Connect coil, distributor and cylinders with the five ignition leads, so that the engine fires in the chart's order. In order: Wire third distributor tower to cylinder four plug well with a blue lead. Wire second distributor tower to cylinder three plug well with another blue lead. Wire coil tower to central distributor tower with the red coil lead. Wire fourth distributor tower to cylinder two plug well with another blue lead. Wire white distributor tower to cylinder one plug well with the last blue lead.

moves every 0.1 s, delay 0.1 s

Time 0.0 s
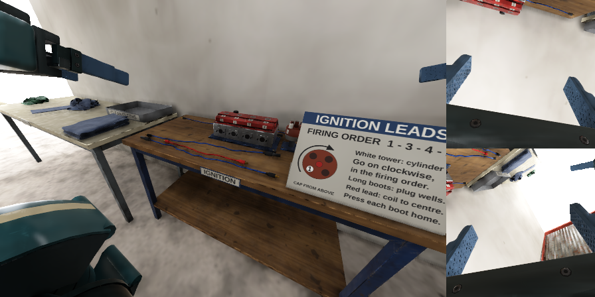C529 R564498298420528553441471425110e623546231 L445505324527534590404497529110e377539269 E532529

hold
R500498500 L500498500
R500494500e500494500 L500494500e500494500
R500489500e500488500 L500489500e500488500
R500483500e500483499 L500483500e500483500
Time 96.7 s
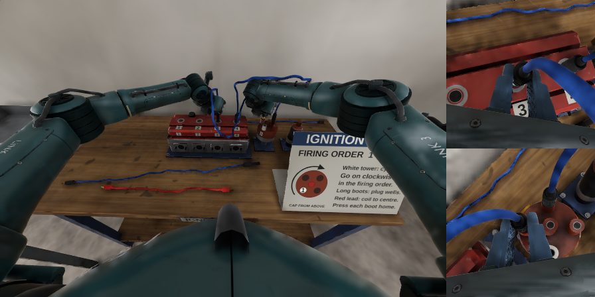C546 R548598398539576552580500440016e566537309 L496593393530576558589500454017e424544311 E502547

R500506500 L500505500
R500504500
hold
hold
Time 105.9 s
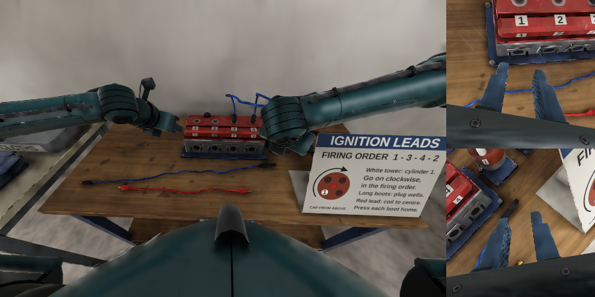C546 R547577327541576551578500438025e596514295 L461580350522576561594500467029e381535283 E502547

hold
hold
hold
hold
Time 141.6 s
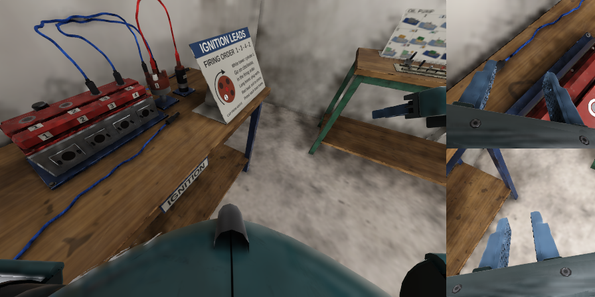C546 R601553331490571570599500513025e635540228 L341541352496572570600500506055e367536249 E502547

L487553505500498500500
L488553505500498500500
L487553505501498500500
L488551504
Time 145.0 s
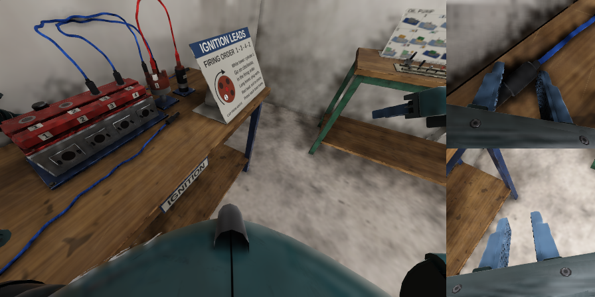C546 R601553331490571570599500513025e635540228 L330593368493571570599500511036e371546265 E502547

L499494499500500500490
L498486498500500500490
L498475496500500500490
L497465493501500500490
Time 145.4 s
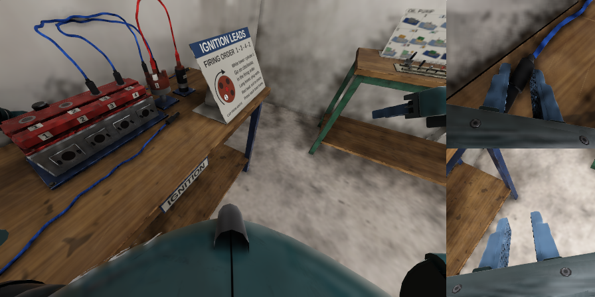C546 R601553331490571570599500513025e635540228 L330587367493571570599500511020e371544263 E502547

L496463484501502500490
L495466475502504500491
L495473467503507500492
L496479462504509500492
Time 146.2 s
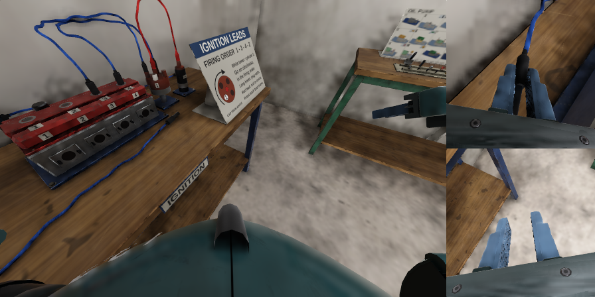C546 R601553331490571570599500513025e635540228 L326566343505565576600500493013e366536239 E502547

L499497492
L500499498500501500500
hold
hold
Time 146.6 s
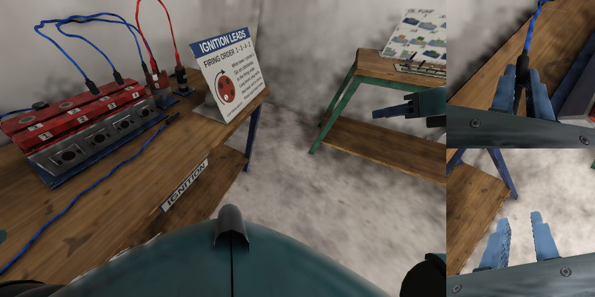C546 R601553331490571570599500513025e635540228 L326566341507565576600500491013e366535237 E502547

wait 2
R500499500 L500499500
R500495500e500494500 L500495500e500497499
R500489500e500488500 L500488500e500490499
R500483500e500482500 L500483500e500483500
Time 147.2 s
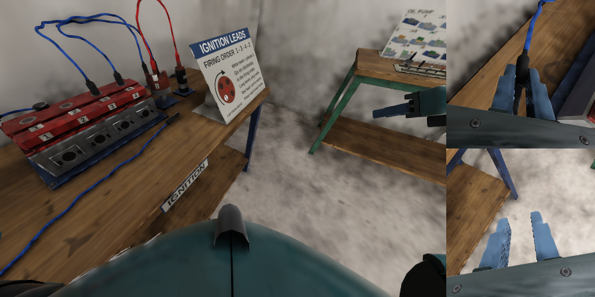C546 R601553331490571570599500513025e635539228 L326565341507564576600500491013e366535237 E502547

R500478500e500479501 L500479500e500480500
R500474500e500478502 L500474500e500479500
R500475500e500478501 L500475500e500479500
R500477500e500478501 L500476500e500478500
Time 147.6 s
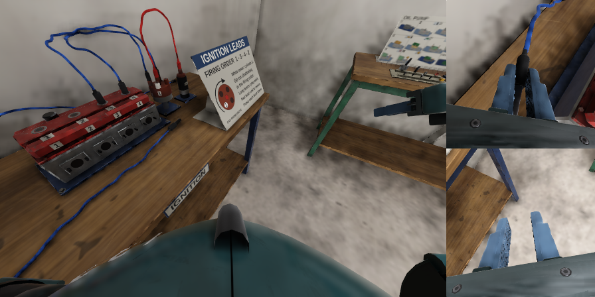C546 R601552331490571570599500513025e635539228 L326564341507565576600500491013e366536237 E502547

R500478500e500478500 L500477500e500478499
R500478500e500478500 L500479499e500478499
R500479500e500478500 L500478500e500478499
R500479500e500478500 L500478500e500478500
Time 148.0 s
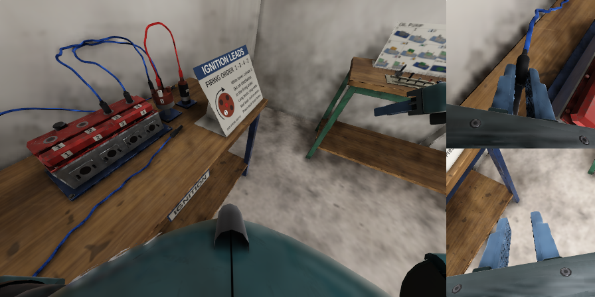C546 R601552331490571570599500513025e635539229 L326564340507565576600500491013e366536237 E502547

R500478500e500478500 L500478500e500478500
R500478500e500478500 L500479500e500478499
R500477500e500478500 L500477500e500477499
R500477500e500477500 L500476500e500477500
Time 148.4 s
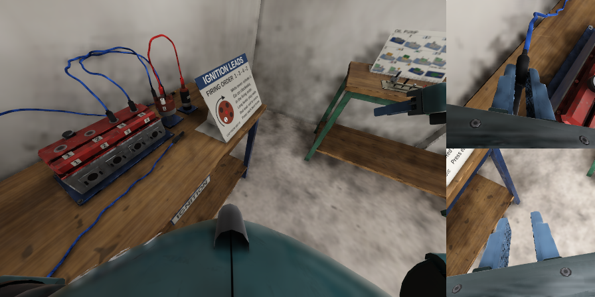C546 R601552331490571570599500513025e635539229 L326564341507565576600500491013e366536237 E502547

R500478499e500477499 L500477500e500477500
R500478500e500477499 L500478500e500477500
R500478500e500478500 L500478500e500477499
R500478500e500478500 L500478500e500477499
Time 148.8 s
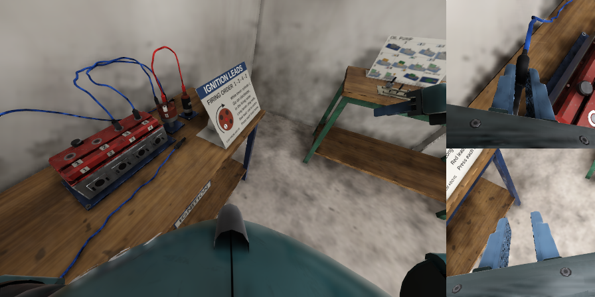C546 R601552331490571570599500513025e635539228 L326564341507565576600500491013e366536237 E502547

R500481500e500478498 L500481500e500477499
R500487500e500482498 L500487500e500481499
R500493500e500490499 L500493500e500490499
hold
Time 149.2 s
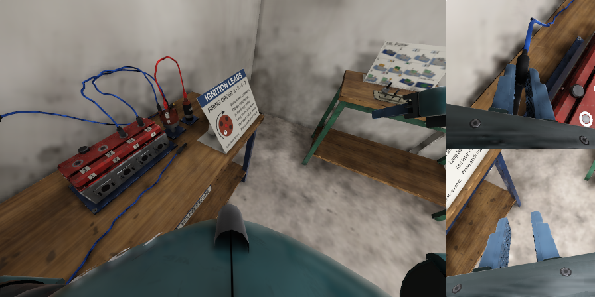C546 R601554331490571570599500513025e635540228 L326566341507565576600500491013e366536237 E502547

hold
hold
B501500501
B503498510
B506494525
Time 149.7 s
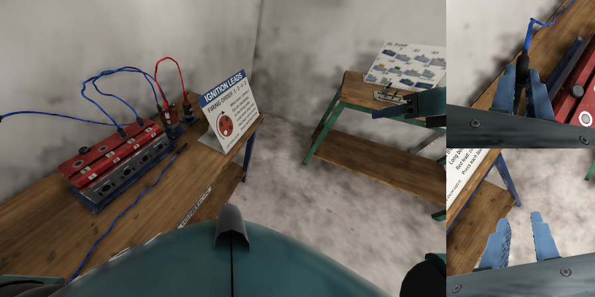C546 R601553331490571570599500513025e635540229 L326566341507565576600500491013e366536237 E502547

L500499500 B510490542
B514488556
B517486564
B518485567
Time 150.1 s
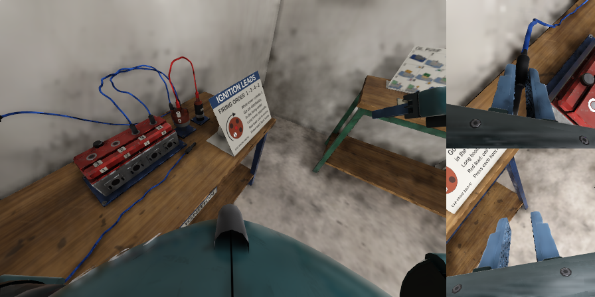C546 R601553331490571570599500513025e636540232 L326565340507565576600500491013e366536235 E502547

B517486564
B514488555
B510491541
B506495525
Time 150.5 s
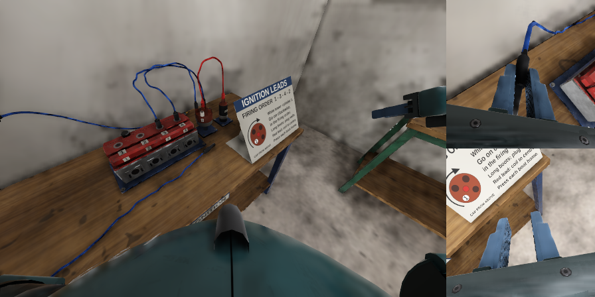C546 R601553331490571570599500513025e635539230 L326566340507565576600500491013e366536236 E502547

B502498512
B502497514
B504492528
B508486546
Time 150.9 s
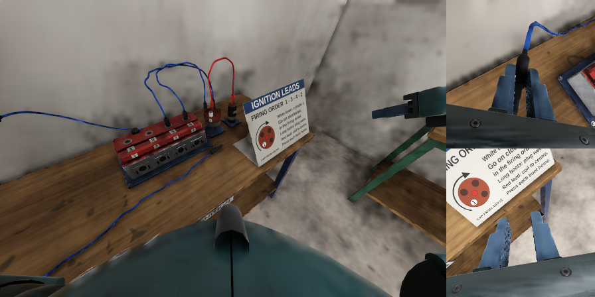C546 R601553331490571570599500513025e636540230 L326566341507565576600500491013e366536236 E502547

R501501501 B510482559
B511481567
B511481567
B511482562
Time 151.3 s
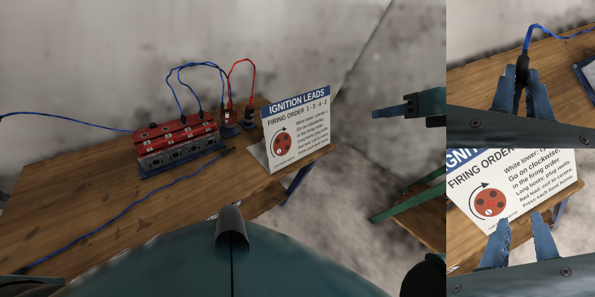C546 R601554331490571570599500513025e636540232 L326565340507565576600500491013e366536234 E502547

B509485553
B506489539
B503494522
B501497511
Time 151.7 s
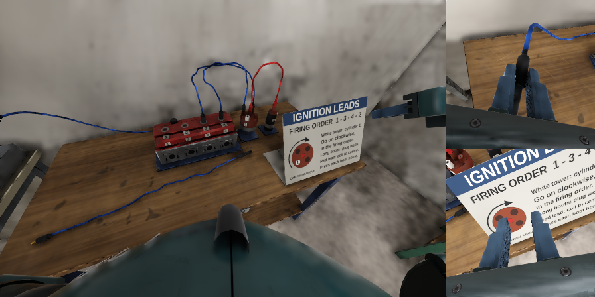C546 R601554331490571570599500513025e635540229 L326566340507565576600500491013e366536236 E502547

B501495516
B501490532
B503484550
B504480561
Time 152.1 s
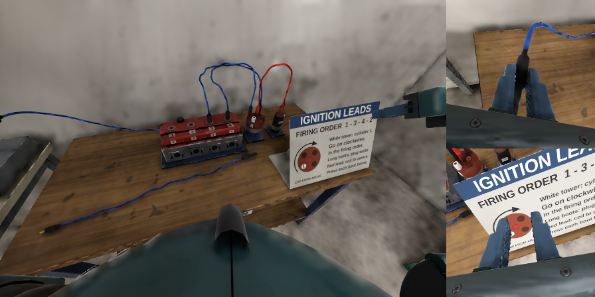C546 R601553331490571570599500513025e636540231 L326566341507565576600500491013e366536234 E502547

B504477567
B503478566
B503480560
B503484550
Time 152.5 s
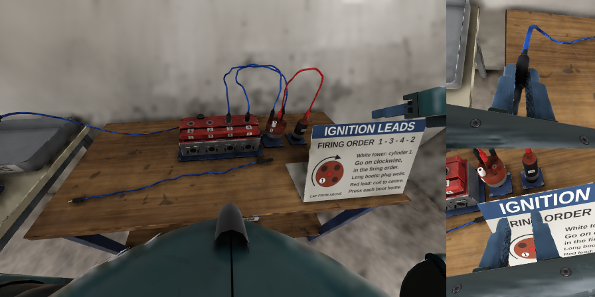C546 R601554331490571570599500513025e636540231 L326565340507564576600500491013e366536234 E502547

B502489535
B501495516
hold
hold
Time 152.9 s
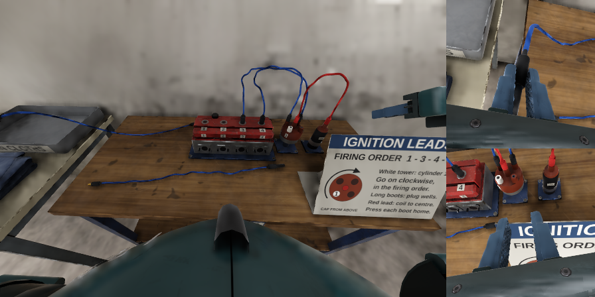C546 R601553331490571570599500513025e635540228 L326566340507565576600500491013e365536237 E502547

hold
hold
hold
hold
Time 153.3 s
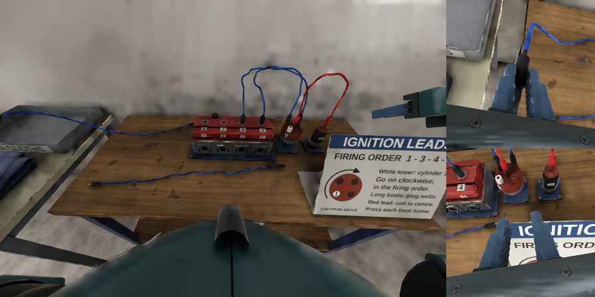C546 R601553331490571570599500513025e635540228 L326566341507565576600500491013e366536237 E502547

hold
hold
L503497502501500500500
L508491507502501500500
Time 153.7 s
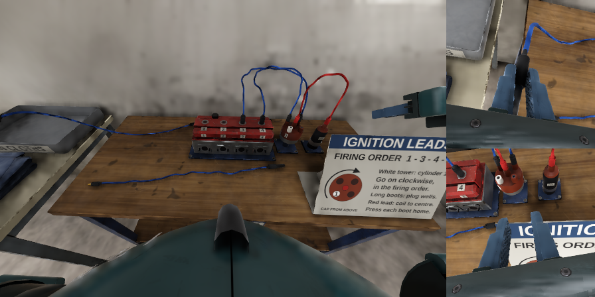C546 R601553331490571570599500513025e635540228 L326566341507565576600500491013e366536237 E502547

L514483513504502500500
L520475518506502499500
L526467521507503499500
L532459523509504499500
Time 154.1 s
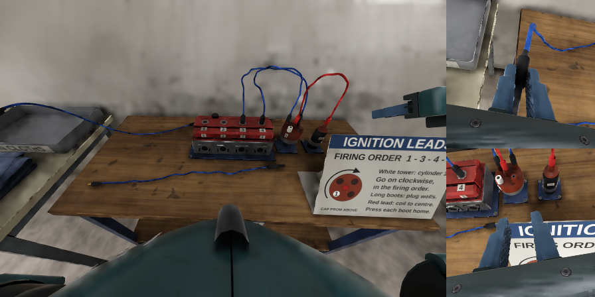C546 R601553331490571570599500513025e635540228 L333557346509559580599500488013e366536239 E502547

L537450523510505498500
L541442521512505498500
L544435517513506498500
L546430512514506497500
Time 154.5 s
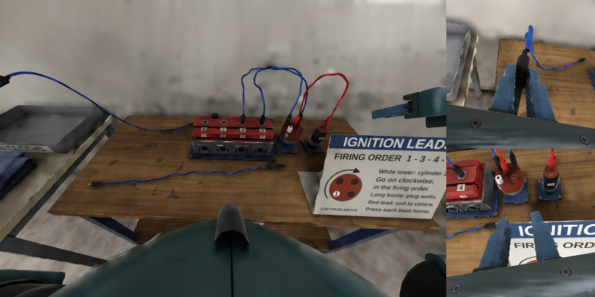C546 R601553331490571570599500513025e635540228 L349535355516546587598500481013e366536242 E502547

L548426506514507496500
L549424498514507496500e502495513
L548424491514506496500e502493512
L546426484513506496500
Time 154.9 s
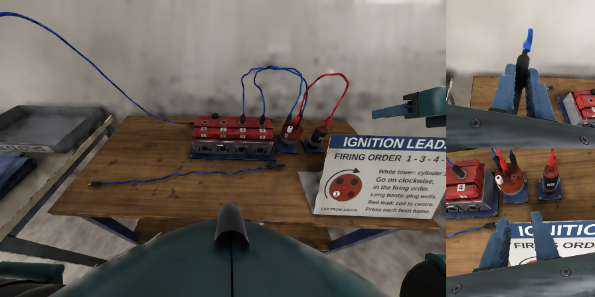C546 R601554331490571570599500513025e635540228 L370504356527528592596500472014e366534248 E502547

L543432479512506496500
L539439476511505496500
L535447475510504496500
L530456475509503497500e502490500
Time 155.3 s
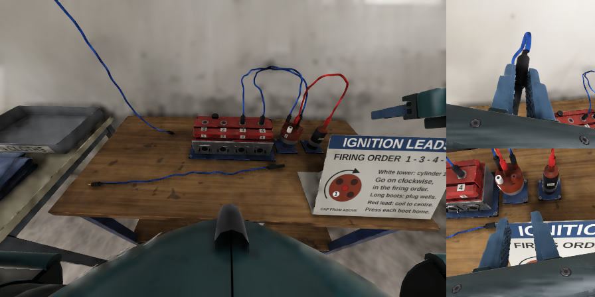C546 R601554331490571570599500513025e635540228 L387476347535511593594500465014e367532253 E502547

L524465478507502497500
L517474482506501498500e501490494
L511485489503501499500e500487486
L505490493502501499500
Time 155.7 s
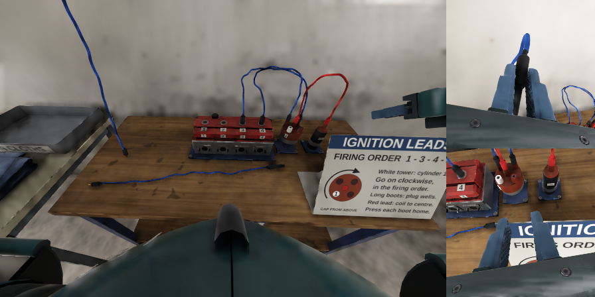C546 R601553331490571570599500513025e635540228 L397462339537502593593500463014e368527251 E502547

hold
hold
hold
L500500500501500500500
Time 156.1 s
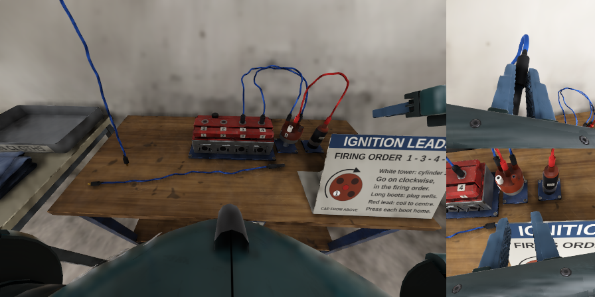C546 R601553331490571570599500513025e635539228 L398460337538500592592500462014e368525249 E502547

hold
hold
hold
hold
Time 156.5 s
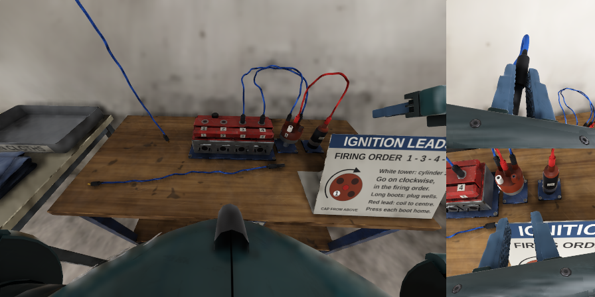C546 R601553331490571570599500513025e635539228 L398460337538500592592500462014e368525249 E502547

hold
hold
hold
hold
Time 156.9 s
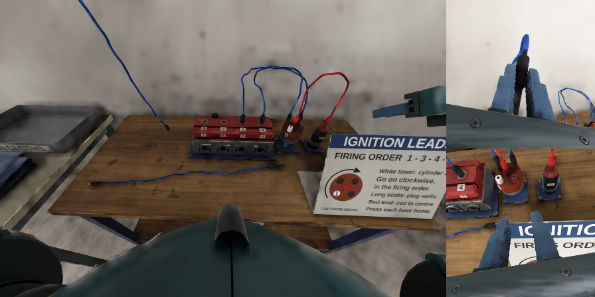C546 R601553331490571570599500513025e635539228 L398460337538500592592500462014e368525249 E502547

hold
hold
hold
hold
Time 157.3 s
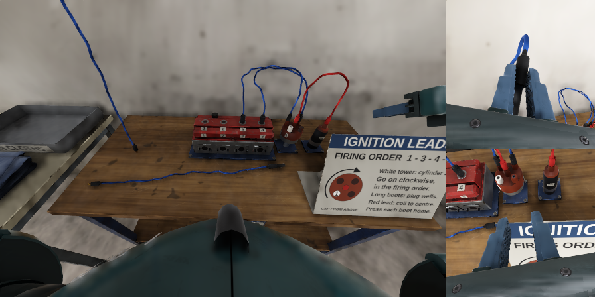C546 R601553331490571570599500513025e635539228 L398460337538500592592500462014e368525249 E502547

hold
hold
hold
hold
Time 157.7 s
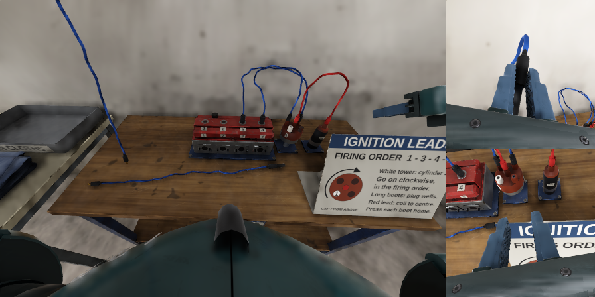C546 R601553331490571570599500513025e635539228 L398460337538500592592500462014e368525249 E502547

hold
hold
hold
hold
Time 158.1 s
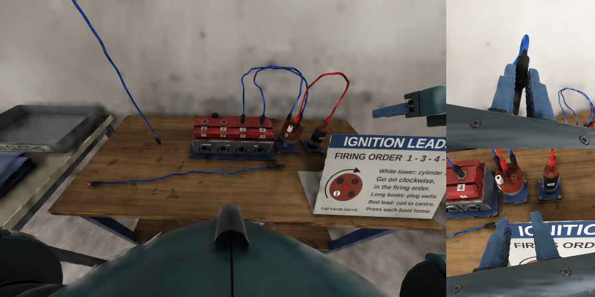C546 R601553331490571570599500513025e635539228 L398460337538500592592500462014e368525249 E502547

hold
hold
hold
hold
